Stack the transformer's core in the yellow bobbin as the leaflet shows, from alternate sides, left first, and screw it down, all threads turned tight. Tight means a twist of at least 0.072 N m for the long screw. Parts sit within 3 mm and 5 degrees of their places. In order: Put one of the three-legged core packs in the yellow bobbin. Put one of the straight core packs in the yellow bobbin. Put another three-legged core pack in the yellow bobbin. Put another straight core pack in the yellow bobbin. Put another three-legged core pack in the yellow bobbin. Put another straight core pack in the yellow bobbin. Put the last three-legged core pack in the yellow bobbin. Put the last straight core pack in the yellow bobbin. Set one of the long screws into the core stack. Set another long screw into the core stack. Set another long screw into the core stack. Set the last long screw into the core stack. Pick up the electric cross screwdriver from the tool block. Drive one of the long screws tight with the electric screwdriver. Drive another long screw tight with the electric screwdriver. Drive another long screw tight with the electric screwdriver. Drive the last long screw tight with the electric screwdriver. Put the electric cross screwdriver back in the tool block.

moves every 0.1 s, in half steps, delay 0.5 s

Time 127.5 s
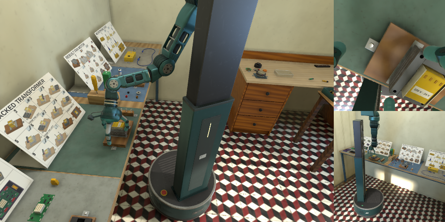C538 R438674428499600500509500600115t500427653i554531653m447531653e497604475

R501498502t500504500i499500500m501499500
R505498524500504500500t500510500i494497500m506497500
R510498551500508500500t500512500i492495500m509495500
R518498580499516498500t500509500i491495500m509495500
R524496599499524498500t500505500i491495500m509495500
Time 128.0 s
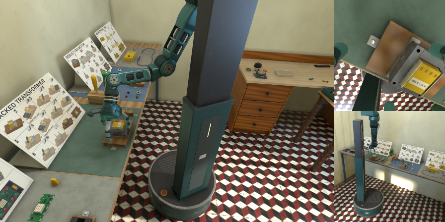C538 R438670428499600500509500600122t500430653i559534653m440535653e499605476

R525496613502532499500t500503500i491495500m509495500
R526496617502536499500t500504500i491495500m509495500
R527496619502538499500t500506500i490494500m510494500
R526496617502536499500t500508500i490494500m510494500
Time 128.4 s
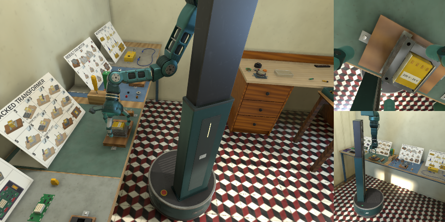C538 R439670435499600500513500599105t500441653i553531653m447531653e501607479

R525496613502532499500t500510500i489494500m511494500
R524498608502526499500t500512499i489493499m511494499
R517508583502516499500t500512499i488493499m511493499
R511516553502508499500t500512500i488493500m511494500
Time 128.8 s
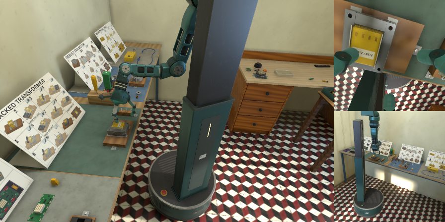C538 R445669459500600500536500593086t500446653i543525653m457525653e514612489

R503514526502504499500t500511501i489494500m510494500
Rt500511501i494496500m510495500
Rt500512500i495497500m505497500
Rt500504499i497499499m502499499
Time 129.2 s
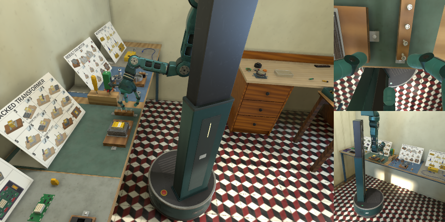C538 R450668482500600500555500584057t500459652i530517653m470517653e525614494

Rt500508497i487493495m511494495
R500502500t500503500i498499500m502499500
R500518500t500506498i494497497m506497497
R500536500t500513494i486492491m515492491
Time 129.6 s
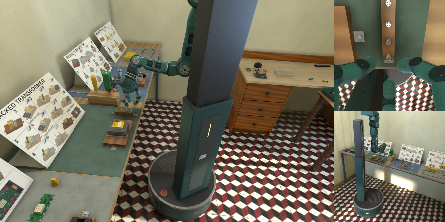C538 R450670487500600500557500582028t500475653i518511653m482510653e526614494

R500546500t500499501i502501501m499501501
R500548500t500503500i497498499m504498499
R500542500t500494504i509505505m491505505
R500532500t500497502i507504503
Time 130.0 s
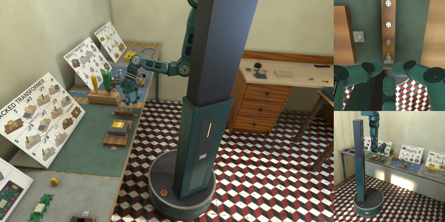C538 R450671487500600501557500582015t500481652i512507651m487507651e526614494

R500516500
R500506500
hold
hold
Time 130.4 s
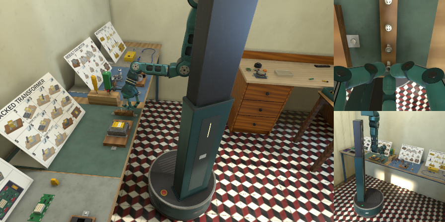C538 R451680487500600501557499582006t500486650i508505649m492505649e526614494

hold
hold
hold
Rt500504500i497498500m503498500
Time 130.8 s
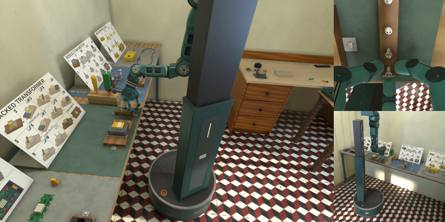C538 R450684487500600501557500582019t500482652i515509652m485509652e525614494

Rt500505500i496498500m504498500
Rt500505500i496498500m505497500
Rt500504500i496498500m505497500
Rt500503498i497498498m504498498
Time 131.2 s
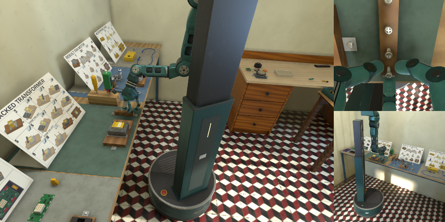C538 R450684487500600501557500582019t500482652i516509652m484509652e525614494

Rt500501500i499500500m501499500
R500496500t500502499i498499499m503499499
R500490500t500505498i494496497m507496497
R500482500t500509496i488493494m512493493
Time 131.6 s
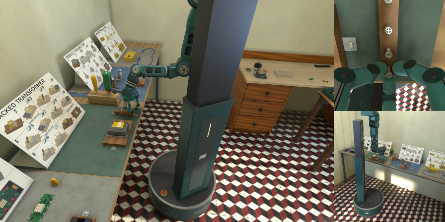C538 R451684487500600501557500582010t500487653i512507652m488507653e525614494

R500474500t500509496i489493494m511493493
R499466496t500507496i491495494m509495494
R494458485t500505497i493496495m507496495
R485450469500504500500t500504498i494497497m505497497
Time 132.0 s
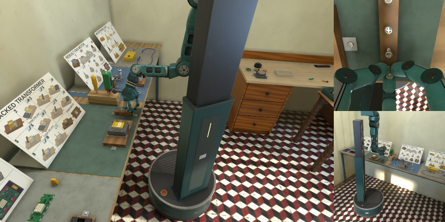C538 R450683487500600500557500582004t500490652i510506652m492505652e525614494

R473444441500510500500
R462442417500514500500t500506497i493496496m507496496
R455454398498516499500t500505497m506496496
R451470391498520501500i494496496m506497497
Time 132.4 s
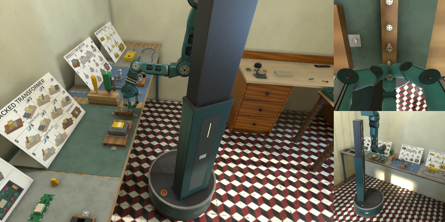C538 R450677486500600500557500582000t500492651i507504651m494503651e526614494

R450490387500520500500t500504498
R450502387500520500500t500505497i493496496m506496496
R454510394498516501500m507496496
R461516411498512501500
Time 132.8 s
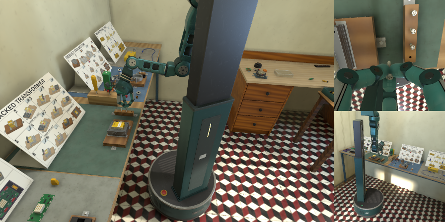C538 R444666473500600501563500578000t500492651i508504651m494504651e522614493

R473526439t500506497i492495495
R485526467499504502500t500507497i491494495m508495495
R495518489i491494495
Ri492495495
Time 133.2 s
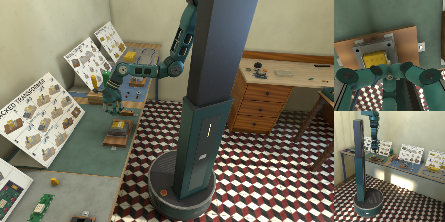C538 R434664449500600501573499568000t500492651i508504651m494504651e510611485

Rt500506497i493495495m507496496
Rt500505498i494496496m506496497
R501502502t500504498i495496497m505497497
R501508502i495496497m504497497
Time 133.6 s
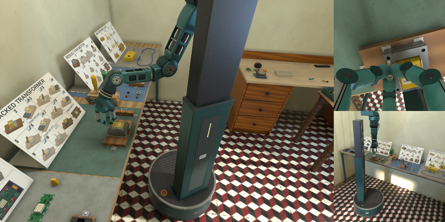C538 R429669437500600501576499565000t500492651i507504651m494503651e501607478

R501514502t500503498i496497497m504497497
R500514500i496497498m503498498
R500510500i496497497m504497498
R500508500t500505498i494496497m505496497
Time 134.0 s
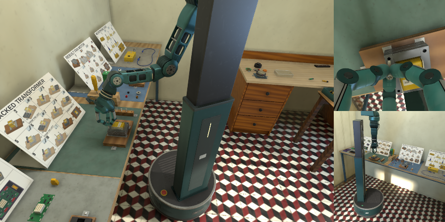C538 R429669438500600500576500564000t500492651i508504651m494504651e502607478

R500508500t500506497i492495495m507495496
hold
Ri493495496m506496496
Rt500505498i494495497m505496497
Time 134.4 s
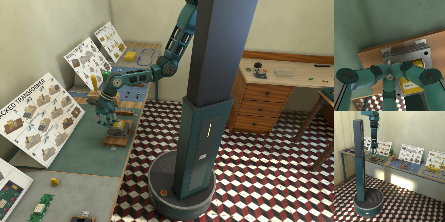C538 R429672438500600500576500564000t500491651i508505651m494504651e501607478

Ri494496497m505496497
Rt500504498i494496497m504497498
R502502499t500503498i496496497m503497498
R502506499i497497498m502498499
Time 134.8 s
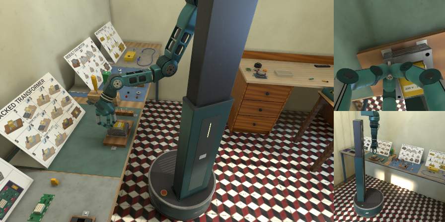C538 R429673438500600500576500564000t500492651i508504651m494503651e501607478

R500510500t500502499i498497498m502498499
R500510500t500503499i497497498m502498498
R500506500i496497498m503497498
Ri496497498m503497498
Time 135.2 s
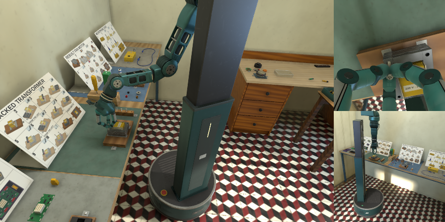C538 R429673438500600500576500564000t500492651i508505651m494504651e501607478

R500500500
Ri497497498m502498499
R500500500t500502499i498497498m501498499
R500506500i498498499m501499499
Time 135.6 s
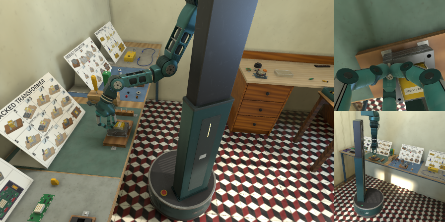C538 R429675438500600500576500564001t500491651i508505651m493504651e501606478

R500510500t500501499i499498499m501499499
R500510500i499498499m500499499
R500508500i499498499m500499500
R500506500t500502499i498497498m502498499
Rt500504498i496496497m504497498
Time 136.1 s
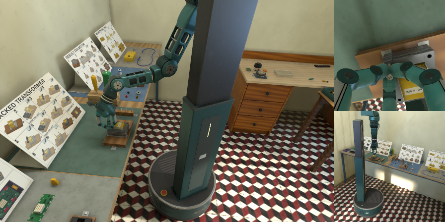C538 R429675438500600500576500565001t500491651i508505651m493504651e501606478

Ri496496497m504496497
Ri496496497m504497497
Rt500503499i497497499m502498499
Rt500501500i499499500m500499500
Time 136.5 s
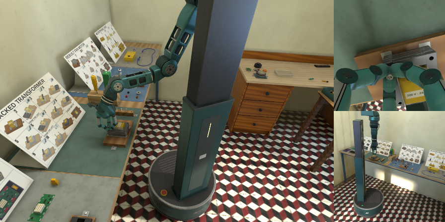C538 R429677438500600500576500564002t500491651i508505651m493504651e501606478

Rt500499500i501500500m499501500
Rt500498500i501501500m499501500
Rt500498500i502501500m498501500
Rt500497500i502501500m497501500
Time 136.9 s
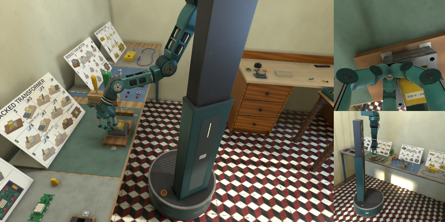C538 R429677438500600500576500565000t500491651i508505651m494504651e501606478

Rt500495500i505503500m494503500
Rt500494501m494503501
Ri504502501m495503501
hold
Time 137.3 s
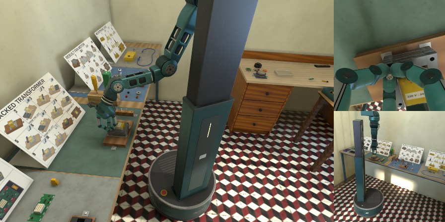C538 R429677438500600500576500565003t500490651i509505651m492505651e501606478

Rt500499500i502501501
Rt500499500
hold
hold
